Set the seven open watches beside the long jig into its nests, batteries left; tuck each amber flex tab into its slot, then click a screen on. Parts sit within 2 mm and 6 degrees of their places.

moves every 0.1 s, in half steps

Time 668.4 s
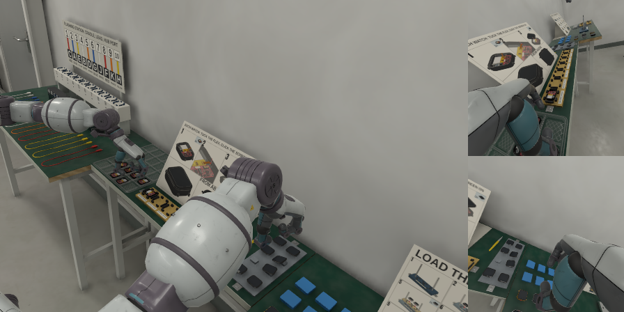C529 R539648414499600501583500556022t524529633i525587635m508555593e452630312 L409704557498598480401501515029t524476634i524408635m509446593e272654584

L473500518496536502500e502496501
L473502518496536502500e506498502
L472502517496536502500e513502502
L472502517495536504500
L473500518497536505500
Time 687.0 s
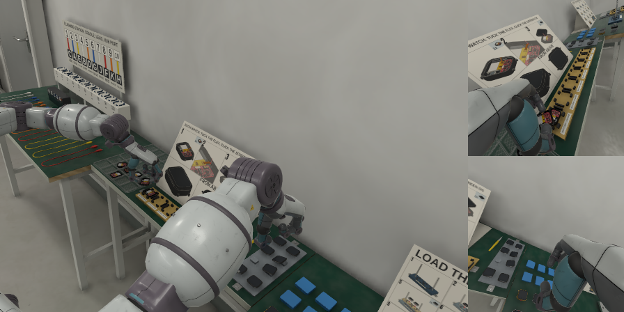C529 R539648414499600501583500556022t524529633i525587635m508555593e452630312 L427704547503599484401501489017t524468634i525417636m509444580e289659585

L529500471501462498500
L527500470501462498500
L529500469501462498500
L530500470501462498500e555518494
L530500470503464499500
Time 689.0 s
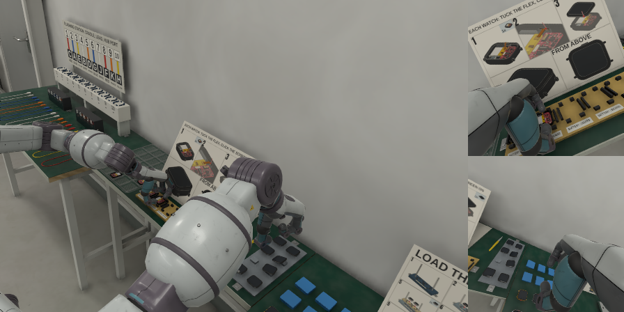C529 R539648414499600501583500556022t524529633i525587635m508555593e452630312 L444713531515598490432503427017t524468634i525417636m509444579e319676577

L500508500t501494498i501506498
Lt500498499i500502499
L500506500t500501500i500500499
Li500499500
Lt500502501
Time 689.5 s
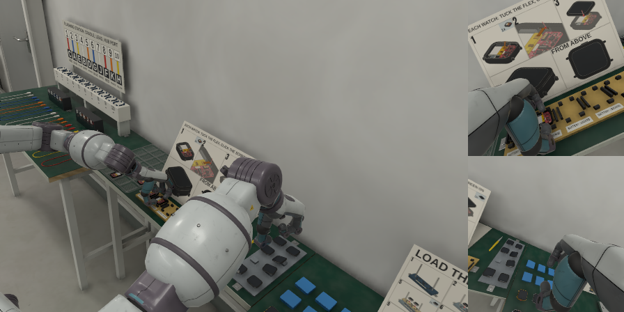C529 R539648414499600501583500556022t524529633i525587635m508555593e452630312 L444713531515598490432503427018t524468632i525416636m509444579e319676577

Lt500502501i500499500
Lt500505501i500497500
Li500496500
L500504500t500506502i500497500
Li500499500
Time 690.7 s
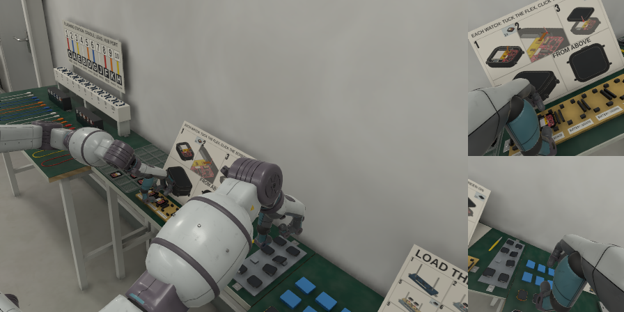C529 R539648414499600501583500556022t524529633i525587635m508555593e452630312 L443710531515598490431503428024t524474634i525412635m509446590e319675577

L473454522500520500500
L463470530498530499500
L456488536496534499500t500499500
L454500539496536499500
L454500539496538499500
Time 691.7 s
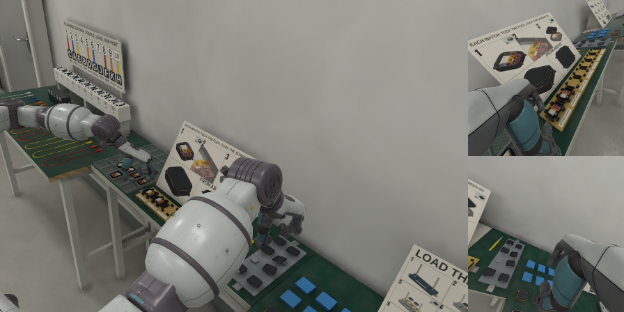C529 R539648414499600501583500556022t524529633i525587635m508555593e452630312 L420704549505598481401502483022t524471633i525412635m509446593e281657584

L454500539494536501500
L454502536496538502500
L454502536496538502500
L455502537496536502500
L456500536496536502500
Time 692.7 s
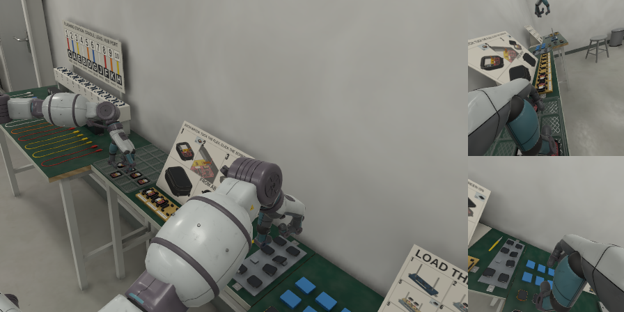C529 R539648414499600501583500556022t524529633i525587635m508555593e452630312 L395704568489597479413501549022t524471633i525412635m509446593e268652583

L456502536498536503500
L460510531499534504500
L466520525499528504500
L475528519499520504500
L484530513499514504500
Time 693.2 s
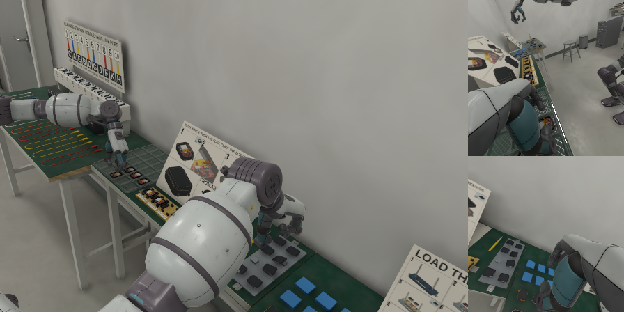C529 R539648414499600501583500556022t524529633i525587635m508555593e452630312 L385708575483597482428500569022t524471633i525412635m509446593e270654583

L494520505
hold
hold
hold
L505512493500502500500
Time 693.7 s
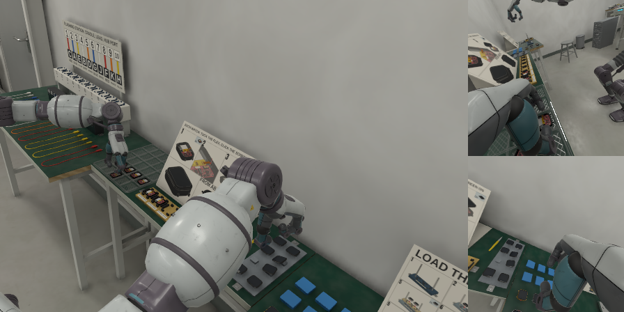C529 R539648414499600501583500556022t524529633i525587635m508555593e452630312 L385710576481597482429499571022t524471633i525412635m509446593e271655583

L511524488
L510524490
L505516496
L500512500
L500512500
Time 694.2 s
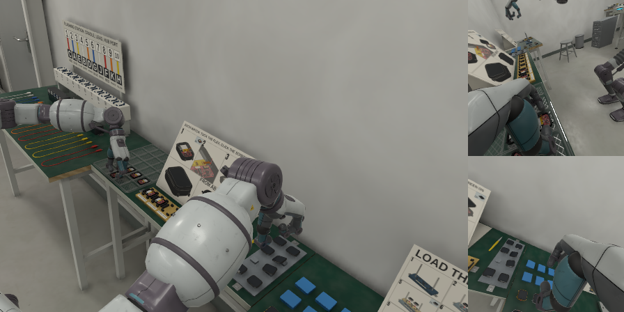C529 R539648414499600501583500556022t524529633i525587635m508555593e452630312 L386715574481597482430499571022t524471633i525412635m509446593e272657583

hold
L500506500
Li499500501
hold
Lt500500501
hold
Lt500499501i500501501
Lt500495500i500504500
hold
Li501505500
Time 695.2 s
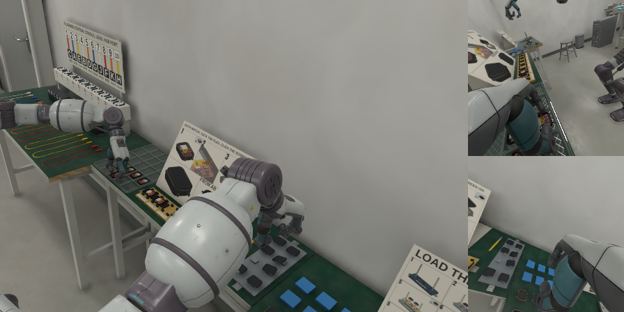C529 R539648414499600501583500556022t524529633i525587635m508555593e452630312 L387715574481597483430499571017t524468633i525416635m509446593e272657583

hold
Lt500502500i500501500
Lt500499499i500502499m500500498
Lt500496498i500505498m500501496
Lt500494499
Lt500494499i501507499m500500496
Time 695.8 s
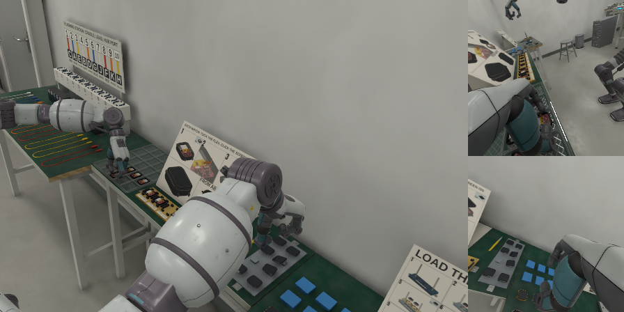C529 R539648414499600501583500556022t524529633i525587635m508555593e452630312 L387715574481597483430499571016t525468633i526417635m509447590e272657583

Li501507498m500500496
L500496500m500500496
L500488500m500500496e501490503
L502482501t500495498i501506498m500500496
L506482502t500497499i501503499m500500496
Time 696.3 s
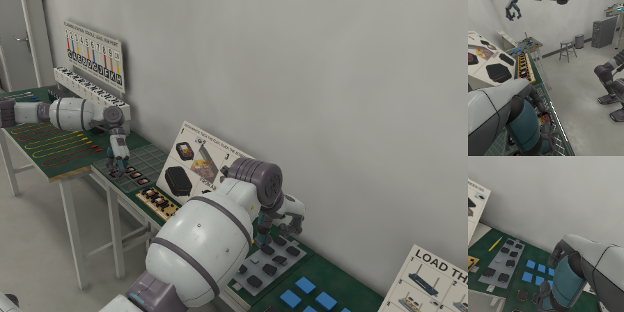C529 R539648414499600501583500556022t524529633i525587635m508555593e452630312 L387713574481597482430499571016t525468634i526417635m509446583e272656584

L523488501t500498499m500499497
L539498503i500503499
L542506502
L538508501m500499501
L522504500t500497499i501503499
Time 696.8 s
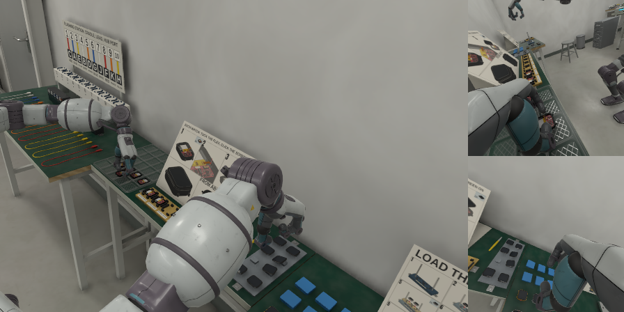C529 R539648414499600501583500556022t524529633i525587635m508555593e452630312 L395712574481597482430499571013t525466633i526420634m509445581e281659584

Lt500497499i501503499m500499500
Lt500498501i500499501m500501512
Lt500499500i500500501m500501511
L500498500t500503501i499495501m500500508
L500482500t500506500i499493500m500499503
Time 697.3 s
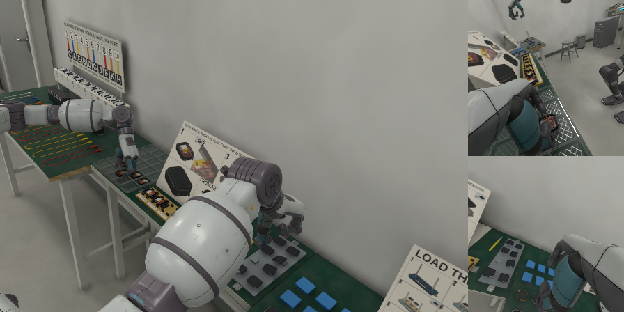C529 R539648414499600501583500556022t524529633i525587635m508555593e452630312 L396712574481597482430499571011t525464633i526421635m509446592e282659584

L497466501501500498500t499508501i498491501
L489462505505500493500
L479470510508500491500
L477494509508500491500t500501500i500499500
L483514508507500490500e468486497
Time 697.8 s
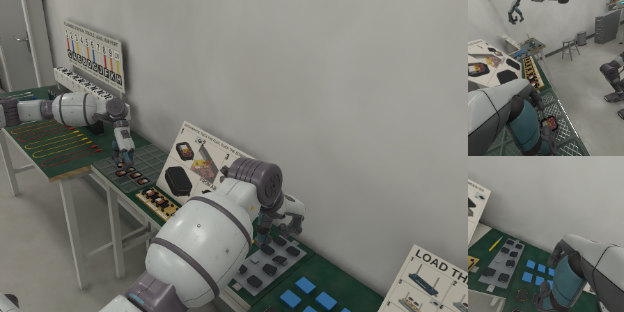C529 R539648414499600501583500556022t524529633i525587635m508555593e452630312 L393705576487598488430500571023t524472634i525412636m509445593e275655584

L491516503
L496506502
hold
hold
L507512493
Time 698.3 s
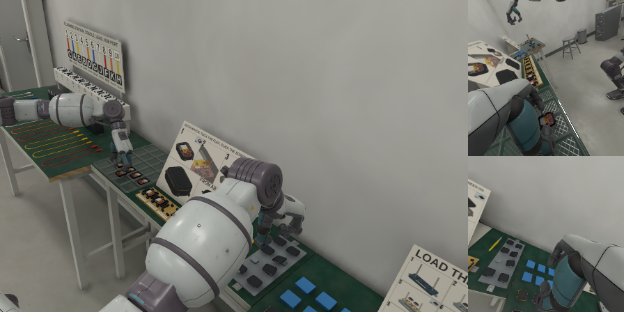C529 R539648414499600501583500556022t524529633i525587635m508555593e452630312 L392707577489599489430500571023t524472633i525412636m509445593e273654584

L513522487
L510524490500502500500
L502518497
L500514500
L500512500
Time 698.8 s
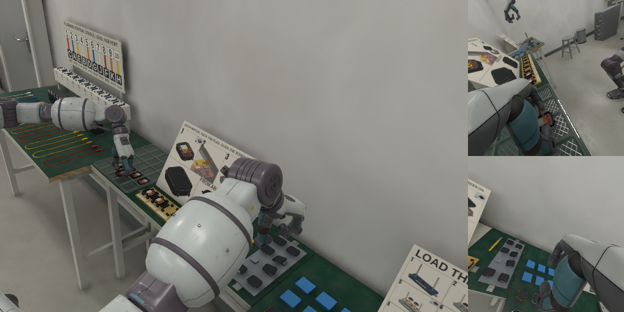C529 R539648414499600501583500556022t524529633i525587635m508555593e452630312 L393713575489599489430500572023t524472633i525412636m509445593e275657584

L500508500
hold
hold
hold
Lt500496500i500504500
Lt500495500i501505500
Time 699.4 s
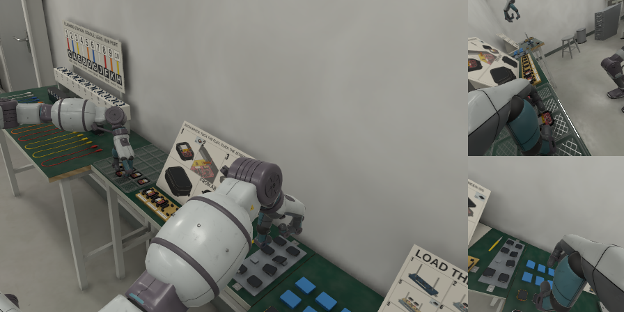C529 R539648414499600501583500556022t524529633i525587635m508555593e452630312 L393714575489599489430500572021t524470633i525413636m509445593e275657584

Li501505500
Li501505500
Lt500501499i500502499
Lt500498498i500504498m500500497
Lt501495497i501505497m500501496
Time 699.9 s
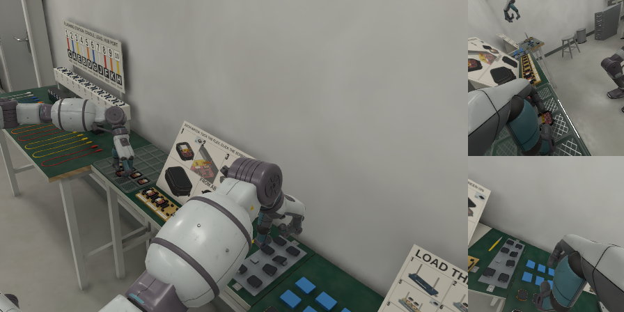C529 R539648414499600501583500556022t524529633i525587635m508555593e452630312 L393714575489599489430500572018t524469633i526417635m509445592e275657584

Lt501495498
Lt501493498i501507498m500500496
Lm500500496
Lm500500496
Lt500494498m500500496
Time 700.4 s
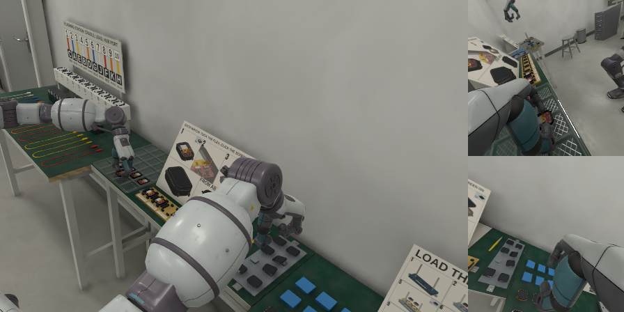C529 R539648414499600501583500556022t524529633i525587635m508555593e452630312 L393714575489599489430500572016t525468633i526417635m509446585e275657584

hold
L500496500m500500496
L500490500
L500484500i501508497m500500497
L500478500
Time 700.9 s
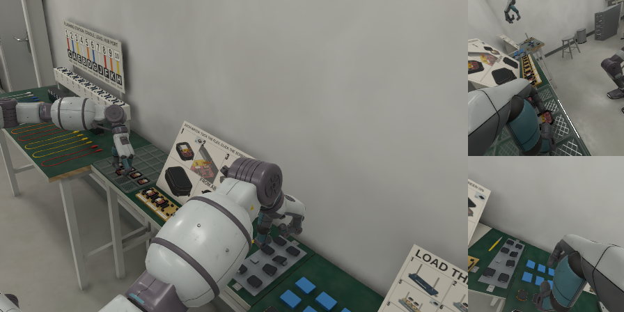C529 R539648414499600501583500556022t524529633i525587635m508555593e452630312 L394711575489599489430501572016t525468633i526417636m509446580e275656584

L500480500m500499498
hold
hold
hold
L506484495500496500500
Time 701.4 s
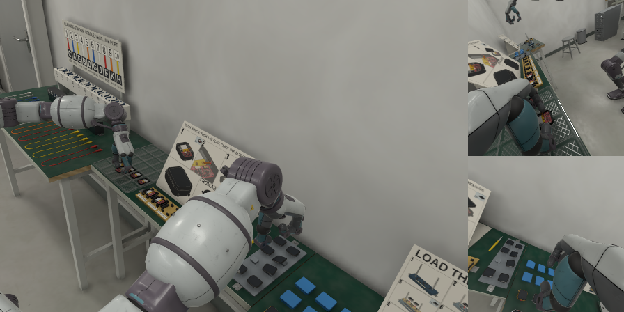C529 R539648414499600501583500556022t524529633i525587635m508555593e452630312 L394709575489599489430500572016t525468633i526417636m509445579e274656584

L513468487500490500500
L526470476500480500500
L537484467500472500500
L545494458498466499500e506496502
L549498456498464499500e506496502
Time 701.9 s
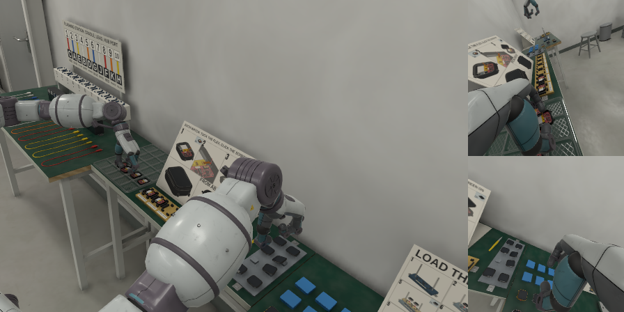C529 R539648414499600501583500556022t524529633i525587635m508555593e452630312 L401704568491599486417500556016t525468633i526417636m509445579e275655584

L550500454498462499500e509500501
L552500453498462499500
L552500453501462498500
L552500453501462498500
L552500453499462497500
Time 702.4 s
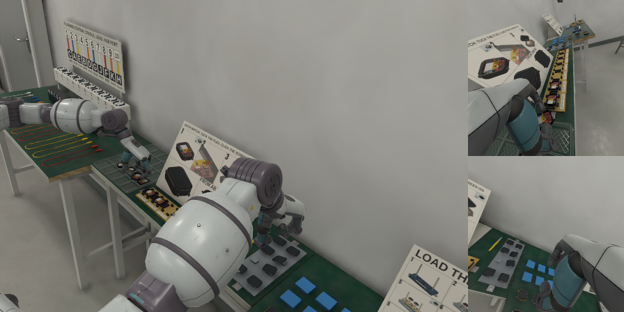C529 R539648414499600501583500556022t524529633i525587635m508555593e452630312 L417704554496598483402500520016t525468633i526417636m509445579e281656585

L550500452499462497500
L550500452499462497500e538508501
L550500452499462497500
L552500453501462498500
L552500453501462498500
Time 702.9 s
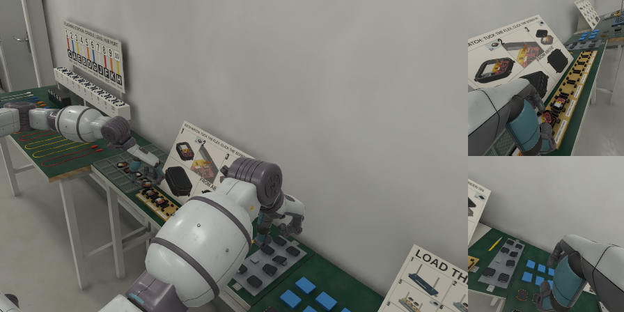C529 R539648414499600501583500556022t524529633i525587635m508555593e452630312 L431704541503598482401501485016t525468633i526417636m509445579e292660585

L552500453501462498500
L550500452501462498500
L551500450501462498500e581526485
L553500451501462498500e587524482
L553498451501462498500
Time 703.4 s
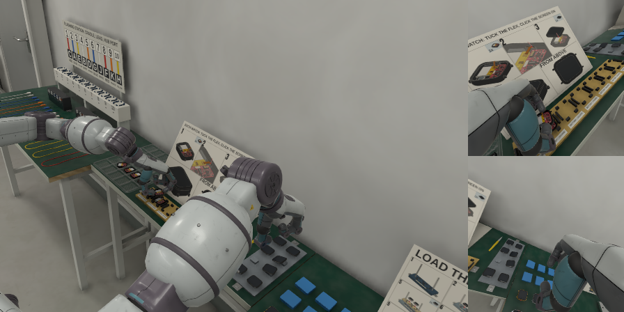C529 R539648414499600501583500556022t524529633i525587635m508555593e452630312 L445704529510598483412501452017t525468633i526417636m509445579e312667581

L550502452503464499500
L545508456503466499500
L539516461503470499500
L529526471503478499500e554520474
L520530482503486499500
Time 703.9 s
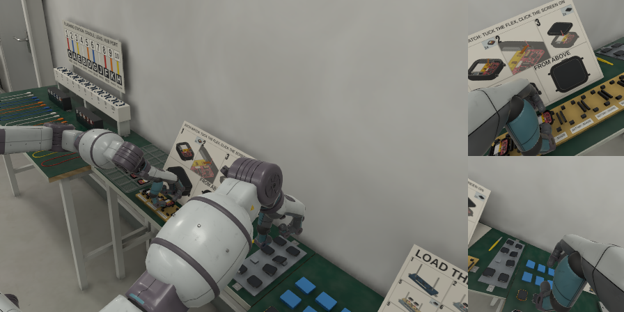C529 R539648414499600501583500556022t524529633i525587635m508555593e452630312 L455707519515598487428502431017t525468633i526417636m509445579e333674574

L508520491
L502508497500498500500
L500500500
hold
L500502500
L500508500500502500500
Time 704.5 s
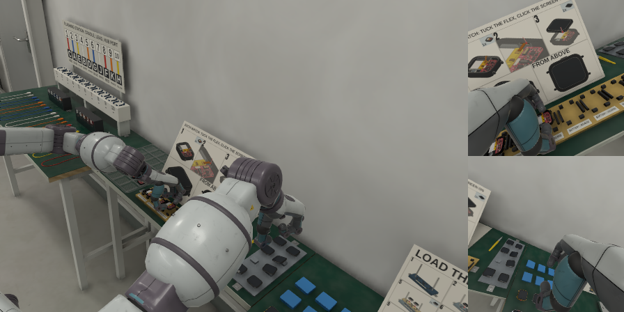C529 R539648414499600501583500556022t524529633i525587635m508555593e452630312 L456709519515598488429502429017t525468633i526417636m509445579e335676572

L500516500503504499500
L499516502
L499514502
L500512500
L500510500t499496499i501506498
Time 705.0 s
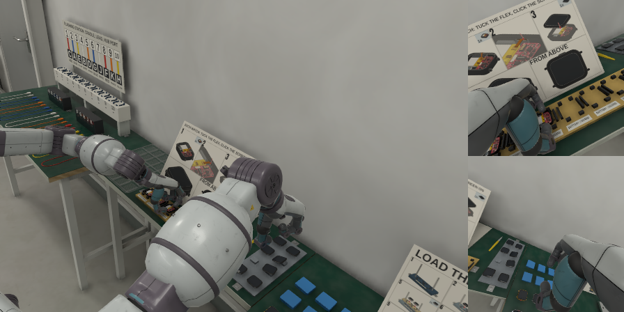C529 R539648414499600501583500556022t524529633i525587635m508555593e452630312 L456713519515598489428503431017t525468633i526417636m509445579e333677572

Lt500499499i500502499
L500504500t500501500i500499500
hold
Lt500502500i500499500
Li500499500
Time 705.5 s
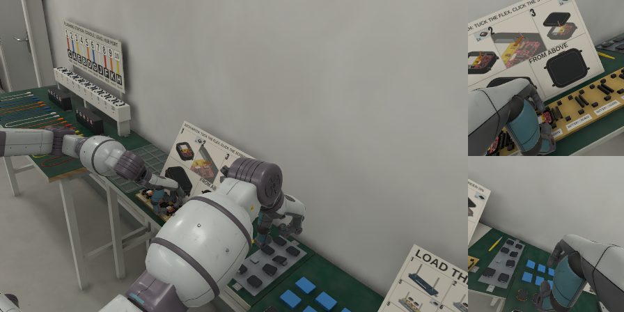C529 R539648414499600501583500556022t524529633i525587635m508555593e452630312 L456714519515598489428503431018t524468633i525416636m509445579e333678572

Lt500503500i499497500
hold
Li499497499
hold
Li500499500
Lm500501506
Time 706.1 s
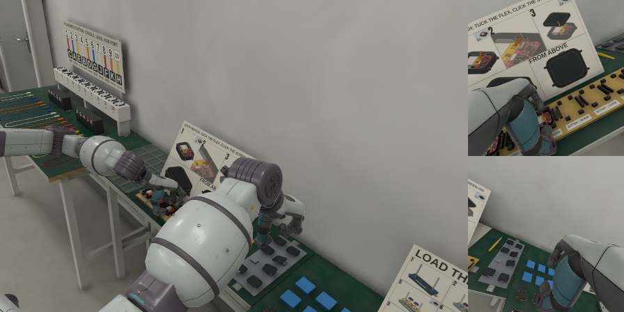C529 R539648414499600501583500556022t524529633i525587635m508555593e452630312 L456714519515598489428503431023t524471633i525412635m509445579e333678572

Lm500501507
Li500501500m500501507
Lt500499500m500500506
L500496500t500502500i500498500m500500506
L499478502t500503500i500497500m500500505
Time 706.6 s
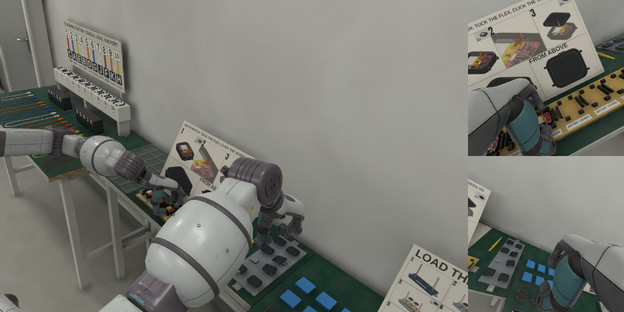C529 R539648414499600501583500556022t524529633i525587635m508555593e452630312 L456714519515598489428503431022t524471633i525412635m509446589e333678572

L498460503498504499500e498478511
L488454514498514499500m500500502e478466521
L478458529499524502500
L471474539497532501500
L467492541496536499500
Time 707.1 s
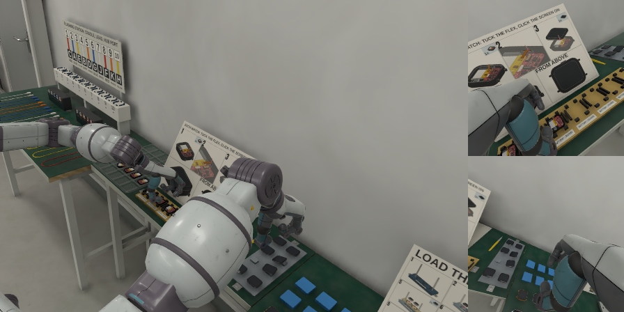C529 R539648414499600501583500556022t524529633i525587635m508555593e452630312 L452704524513598486418503443026t524474633i525409635m509446593e325670578

L466500542496538499500
L466500542497538501500
L465502544497538501500
L465502544496538499500e435472517
L465502544496538499500
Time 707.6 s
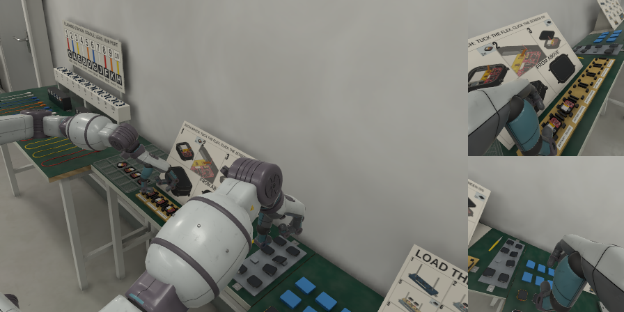C529 R539648414499600501583500556022t524529633i525587635m508555593e452630312 L442704535507598481403502475026t524474633i525409635m509446593e307664583

L466500542496538499500
L468502543496538502500
L469502542496538502500
L466502542496538502500
L466502542496540502500
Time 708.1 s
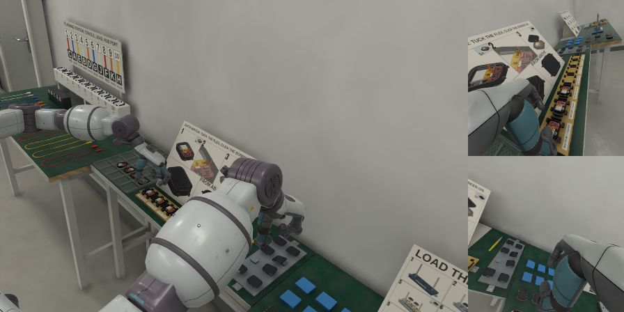C529 R539648414499600501583500556022t524529633i525587635m508555593e452630312 L433704546499597478401501510026t524474633i525409635m509446593e297660585

L466502542496540502500
L467502541496538502500
L467502541498538503500
L467502541498538503500e509496501
L467500541498538503500
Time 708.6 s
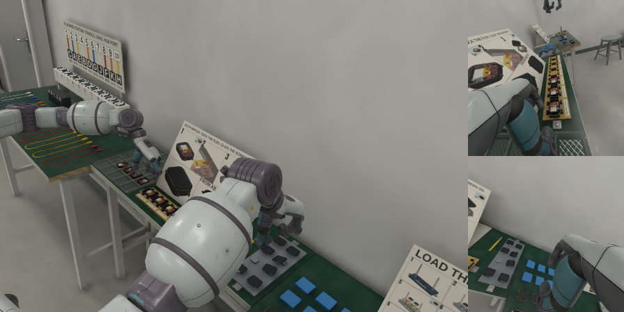C529 R539648414499600501583500556022t524529633i525587635m508555593e452630312 L424704556491597478409501542026t524474633i525409635m509446593e295660585

L467502541499538504500
L471510536499536504500
L474518531498530503500
L481528524501522503500
L487532515501514503500
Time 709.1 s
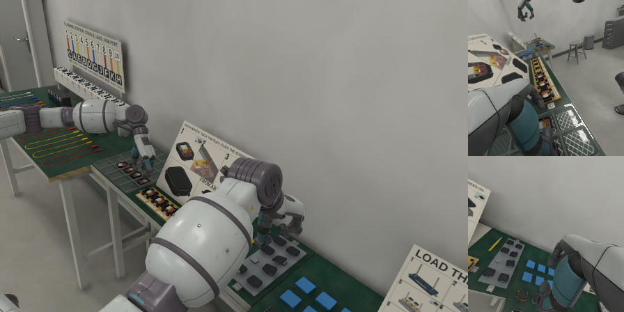C529 R539648414499600501583500556022t524529633i525587635m508555593e452630312 L416707566483597482427500568026t524474633i525409635m509446593e298661584

L494520505501508503500
L499508502
hold
hold
L508512496500508500500t500501500i500499499
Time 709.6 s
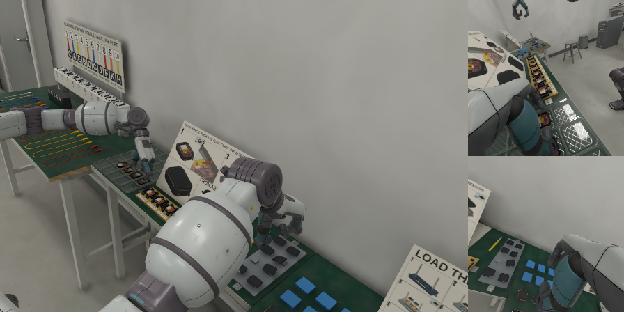C529 R539648414499600501583500556022t524529633i525587635m508555593e452630312 L415710567481597482430499571026t524474633i525409635m509446593e299662584

L516522491500514500500
L513524492i500499500
L507518497t500501500e508500498
L500514500
L500510500
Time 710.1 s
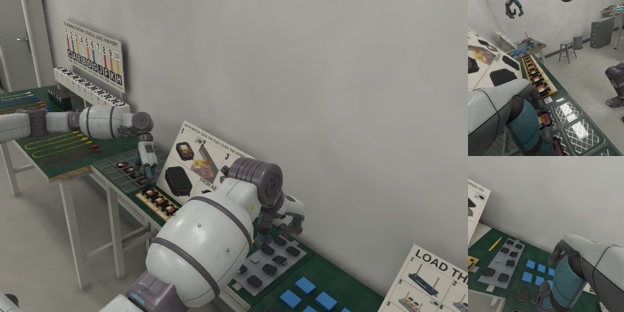C529 R539648414499600501583500556022t524529633i525587635m508555593e452630312 L418714566480597483434499575028t524475633i525409635m509446593e304664583

hold
L499510502i499499501
hold
hold
Lt500499501i499500502
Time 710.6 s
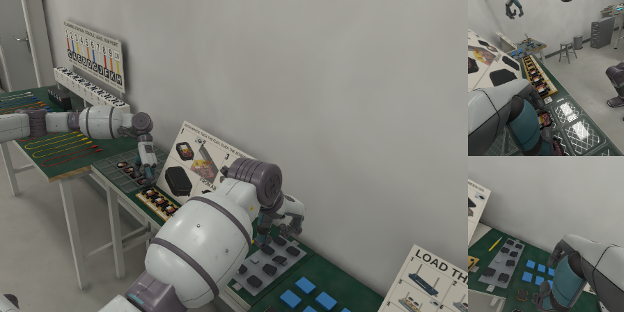C529 R539648413499600501583500556022t524529633i525587635m508555593e452630312 L418715565481597483434500575028t524476633i525409634m509446593e304664583

Lt500495500i500504501
Lt500492500i501508501
Lt500491500i501507501
Lt500498500i500500501m500500499
Lt500497499i500502499m500500496
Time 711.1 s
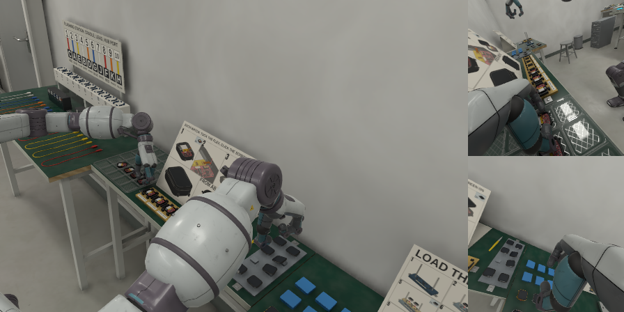C529 R539648414499600501583500556022t524529633i525587635m508555593e452630312 L418715566481597484434500575016t525468633i526416634m509446593e304664583

Lt500496499i500504499
Lt500495499m500500496
L498504499t500495499i501505500m500500496
L498498499t500494498i501506499m500500496
L497488498m500500496
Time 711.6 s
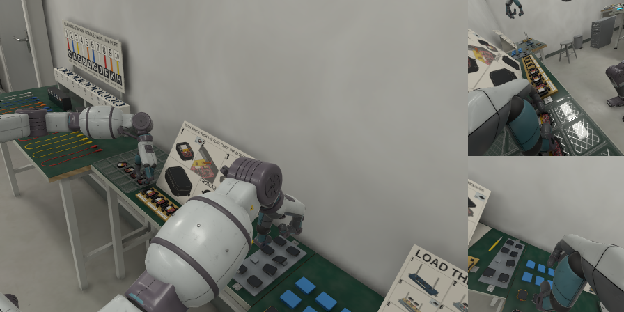C529 R539648414499600501583500556022t524529633i525587635m508555593e452630312 L417714566480597484434499575015t525467633i526416635m509446586e304664583

L496482499t500494498m500500496
L493480500t500497499i500504499m500500496
L477488499i500503499
L463496497t500498499m500499498
L459504496m500499500
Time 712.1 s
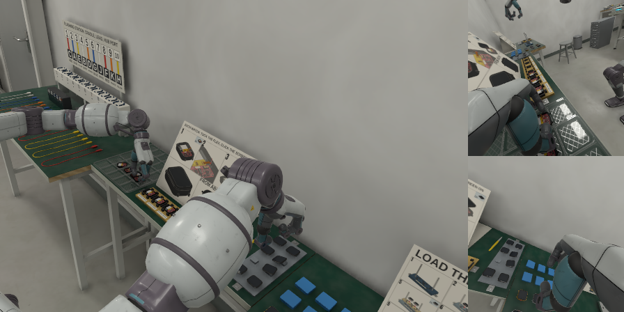C529 R539648414499600501583500556022t524529633i525587635m508555593e452630312 L413711565480597484434499575015t524467633i526416635m509446581e299663584

L465508498t500497499
L479506498
hold
hold
hold
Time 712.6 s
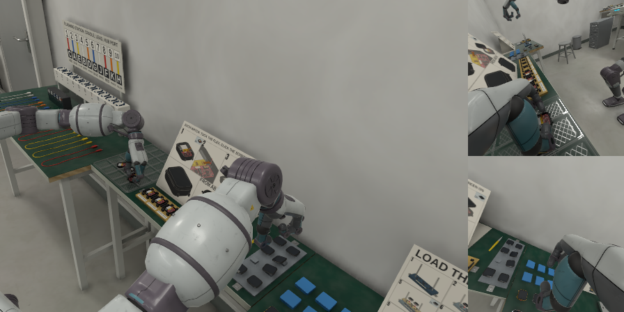C529 R539648414499600501583500556022t524529633i525587635m508555593e452630312 L408712565480597484434499575016t524467633i526417635m509445581e294663584

Lt500498499
L500502500t500499500i500501500
Lt500501500i500499500
hold
Lt500501500i500498500
Lt500503500i500498500m500501504
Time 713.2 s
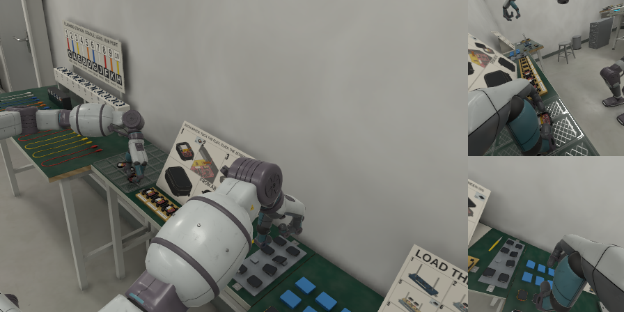C529 R539648414499600501583500556022t524529633i525587635m508555593e452630312 L408712565480597484434499575018t524468633i526415635m509445581e294663584

Li500498500m500500507
Lm500501509
L500500500501502498500m500500507
L503504502507502490500
L504508505511500483500m500500502e474492502
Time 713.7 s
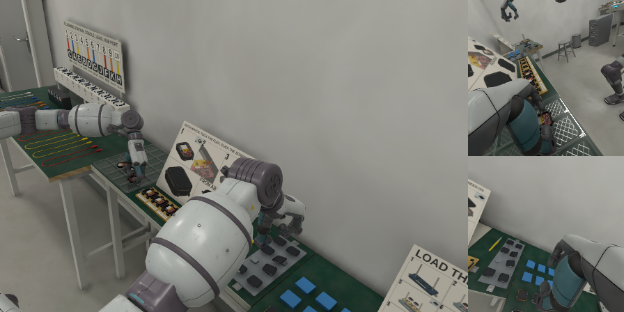C529 R539648414499600501583500556022t524529633i525587635m508555593e452630312 L409713565485598487435500576021t524470633i526414635m509446592e293663584

L502506504509500487500
hold
Lm500500501
Lt500499500i500501500
Lt500495500i500505500
